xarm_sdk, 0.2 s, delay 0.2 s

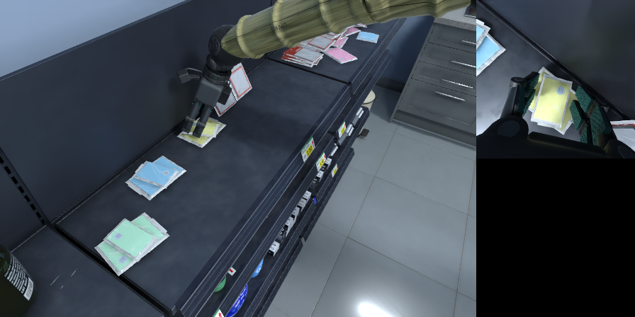R 839 -777 37, 34 -14 -93, -38 -92 0, 68. Camera 889 -92 555, -17 -70 -69, -98 21 3
arm.set_servo_cartesian([838.7, -777.0, 37.3, -179.8, -21.6, -22.5])
arm.set_gripper_position(515)

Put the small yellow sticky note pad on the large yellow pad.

arm.set_servo_cartesian([816.3, -760.3, 95.2, -180.3, -21.8, -22.3])
arm.set_gripper_position(712)
